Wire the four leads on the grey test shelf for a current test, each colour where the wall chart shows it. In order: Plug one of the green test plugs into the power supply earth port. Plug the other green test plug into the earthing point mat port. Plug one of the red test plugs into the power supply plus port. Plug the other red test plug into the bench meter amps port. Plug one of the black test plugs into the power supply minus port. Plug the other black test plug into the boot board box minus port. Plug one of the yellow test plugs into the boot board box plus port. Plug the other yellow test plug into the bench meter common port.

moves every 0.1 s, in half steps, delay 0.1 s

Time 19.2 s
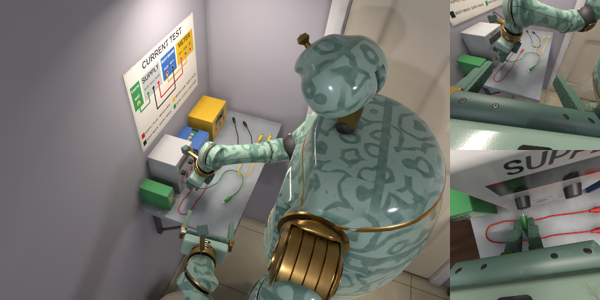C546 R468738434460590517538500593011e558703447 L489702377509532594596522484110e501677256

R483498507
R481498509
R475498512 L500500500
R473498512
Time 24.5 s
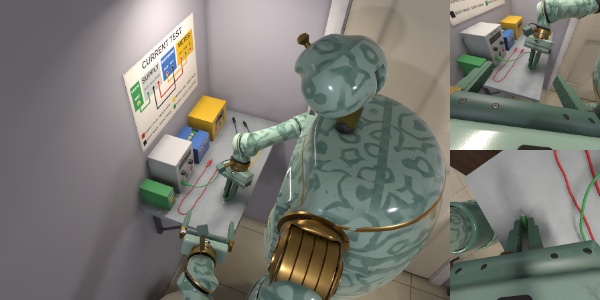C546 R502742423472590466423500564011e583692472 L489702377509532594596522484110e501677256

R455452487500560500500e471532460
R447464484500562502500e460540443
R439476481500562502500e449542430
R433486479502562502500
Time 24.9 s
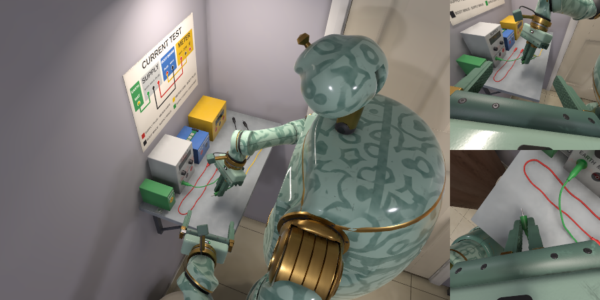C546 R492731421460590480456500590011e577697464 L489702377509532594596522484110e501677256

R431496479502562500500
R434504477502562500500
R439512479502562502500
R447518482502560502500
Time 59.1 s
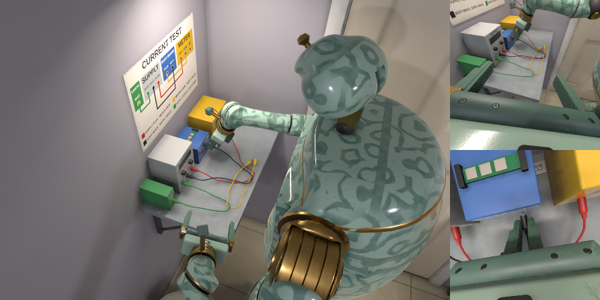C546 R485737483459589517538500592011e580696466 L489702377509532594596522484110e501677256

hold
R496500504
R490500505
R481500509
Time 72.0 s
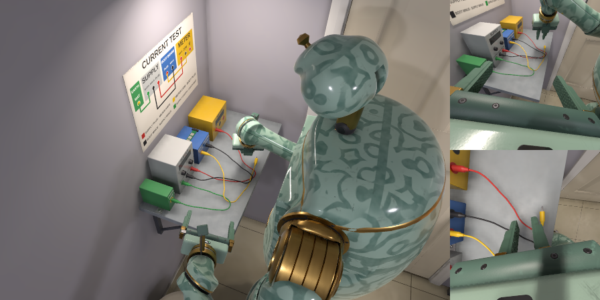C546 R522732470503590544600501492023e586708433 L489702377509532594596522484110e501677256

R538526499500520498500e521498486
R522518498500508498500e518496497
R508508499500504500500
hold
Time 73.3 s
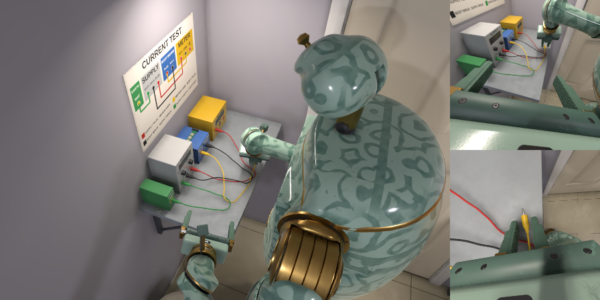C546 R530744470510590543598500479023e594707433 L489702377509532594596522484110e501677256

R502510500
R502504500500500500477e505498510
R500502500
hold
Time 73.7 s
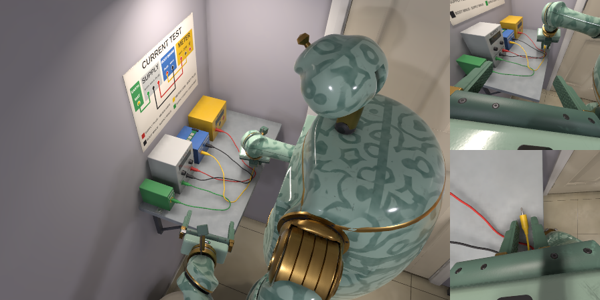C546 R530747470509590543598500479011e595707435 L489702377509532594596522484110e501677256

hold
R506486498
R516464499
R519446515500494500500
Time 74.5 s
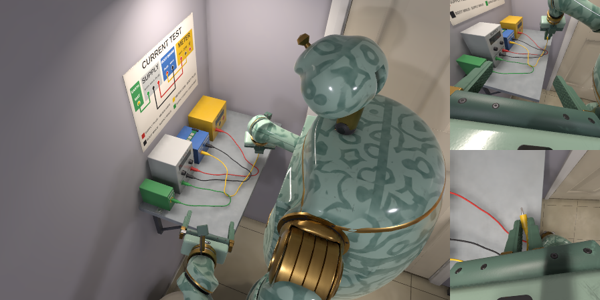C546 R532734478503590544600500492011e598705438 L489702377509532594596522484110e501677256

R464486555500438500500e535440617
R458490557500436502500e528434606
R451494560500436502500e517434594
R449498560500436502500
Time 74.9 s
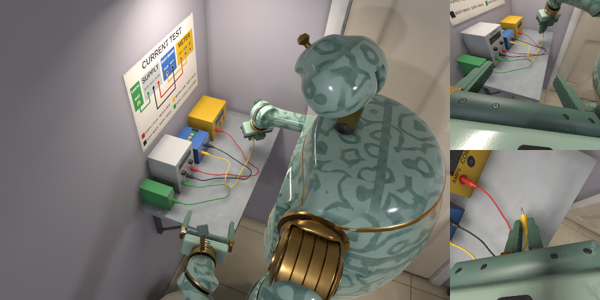C546 R525730490484590541593499537011e604694462 L489702377509532594596522484110e501677256

R449502558500434502500
R452508556500434502500
R456514553500436502500
R460520551500444504500
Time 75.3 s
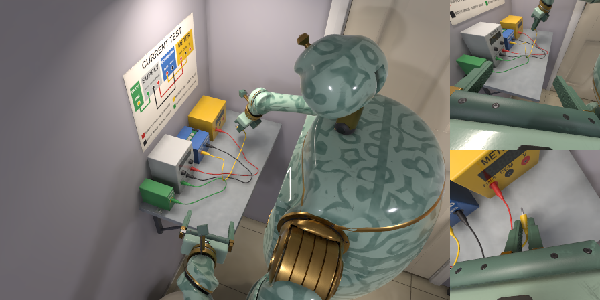C546 R513731502466590529565500576011e604682477 L489702377509532594596522484110e501677256

R460526547500460504500
R463526539500478502500
R470520526
R479512512502498500500
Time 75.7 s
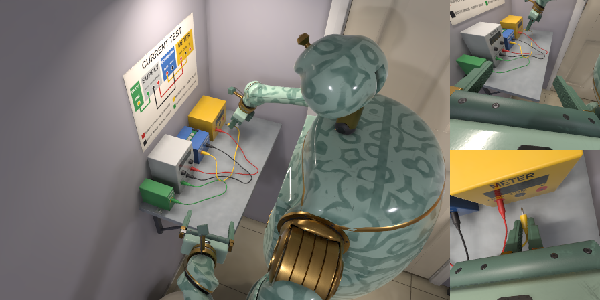C546 R504737513458589517538501593011e595680482 L489702377509532594596522484110e501677256

hold
R500500500500500500500
hold
R500500500
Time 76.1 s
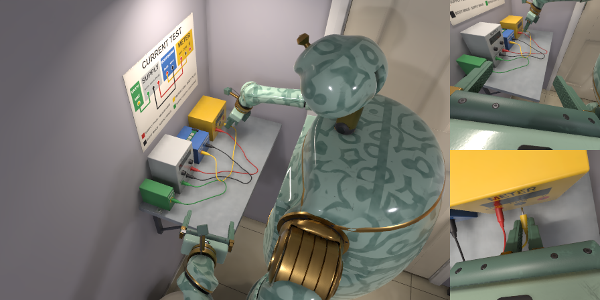C546 R502738513457589517537500593011e594681482 L489702377509532594596522484110e501677256

hold
R498500500
R494500500
R490500501
R488500503
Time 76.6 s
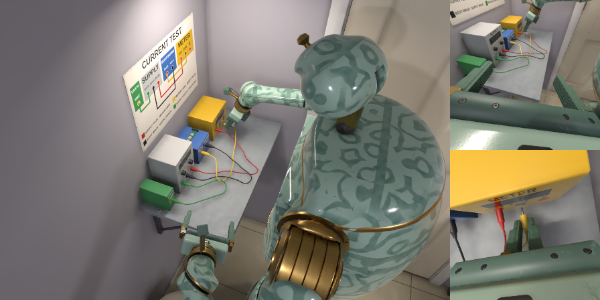C546 R501738513457589517537500593011e592681481 L489702377509532594596522484110e501677256

R486500505
R481500507
R475500510500500500500
R471500510
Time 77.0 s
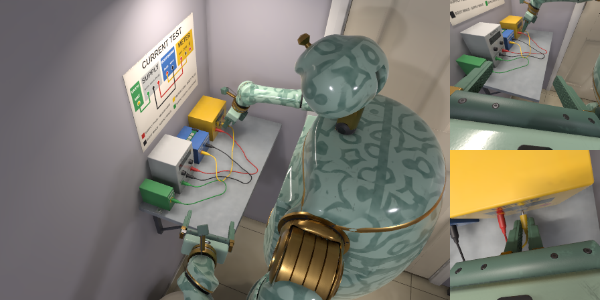C546 R499738514458589517537500593011e590682481 L490702377509532594596522484110e501677256

R473500510
hold
R492498503
R500498500
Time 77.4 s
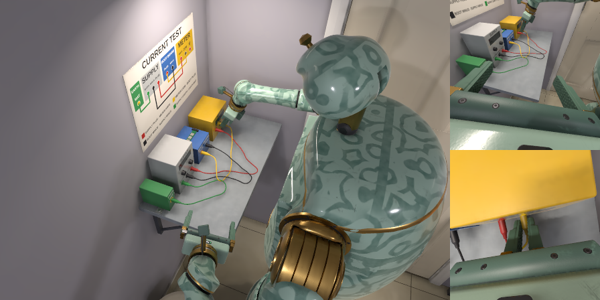C546 R497738515460590516537500593011e586682482 L490702377509532594596522484110e501677256

R504498498
hold
hold
R500498498500500500512
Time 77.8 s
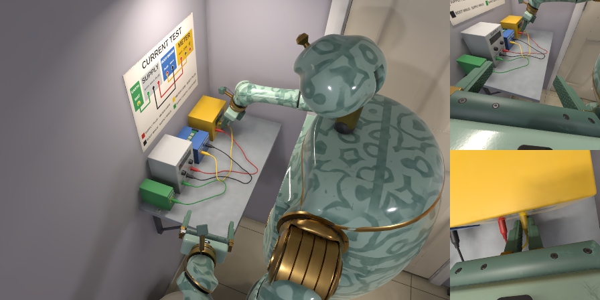C546 R497738515458589517537500593011e588682482 L489702378509532594596522484110e501677256

hold
hold
hold
R502494498
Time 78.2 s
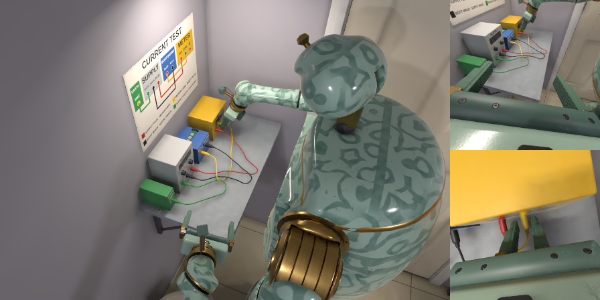C546 R497738515458589517537500593023e588682482 L489702377509532594596522484110e501677256

R509478491
R518458479500500502500
R523444462e544478507
R526438448502500502532e548474506
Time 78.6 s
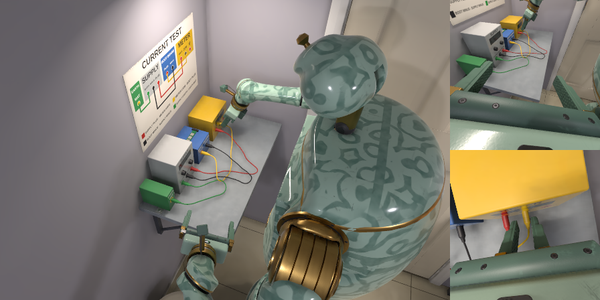C546 R499733513458589517538500593023e592680483 L489702378509532594596522484110e501677256

R527438438502500502500e546470507
R525442432500500502540e539470509
R525444430500500502540e534472507
R524446428500500502540
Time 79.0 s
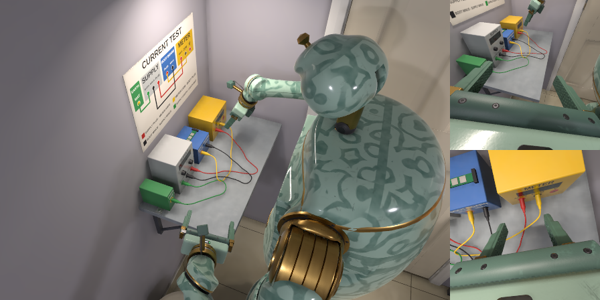C546 R506719498456588518538500593080e603672485 L489702377509532594596522484110e501677256

R524448426500498502515
R522452427
R519458437
R514466447
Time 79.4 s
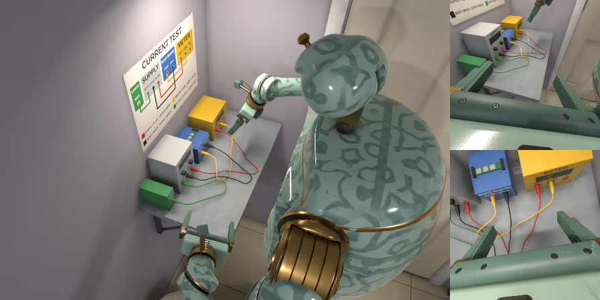C546 R511708483455587518537500593110e607667486 L489702377509532594596522484110e501677256

R511476461
R508484477
R503492488
R500498496
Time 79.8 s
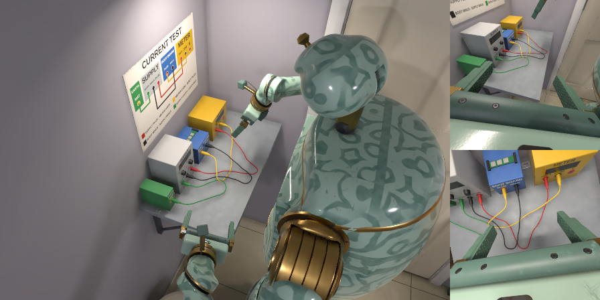C546 R513703476455587518537500593110e606665488 L489702377509532594596522484110e501677256

hold
hold
hold
hold
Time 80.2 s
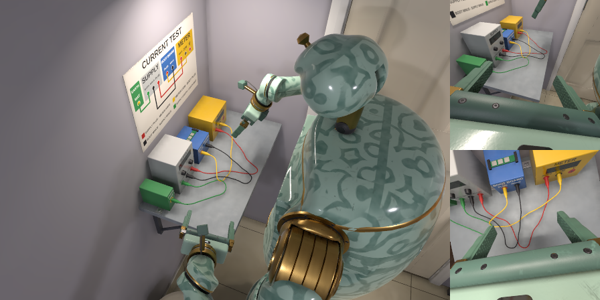C546 R513703475455587518537500593110e606665488 L489702377509532594596522484110e501677256

hold
hold
hold
hold
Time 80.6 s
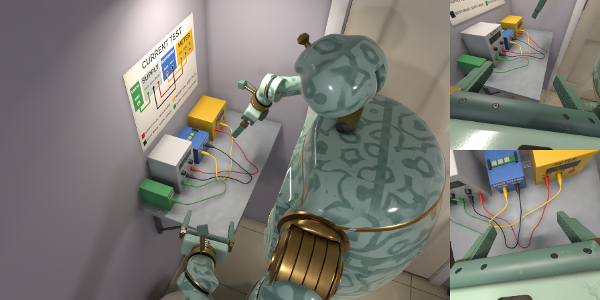C546 R513703475455588518537500593110e606665488 L489702377509532594596522484110e501677256

done
